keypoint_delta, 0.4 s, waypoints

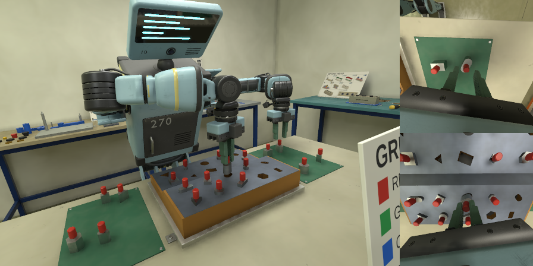R 65 255 553, 0 100 1, 76 0 65, 15. L 343 301 864, 1 100 1, 96 -1 28, 34. Base. Camera 378, -2 29 96, 100 7 0

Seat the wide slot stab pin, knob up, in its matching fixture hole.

R477500482503501505496500498 L477500482499501501499500501 B496526500
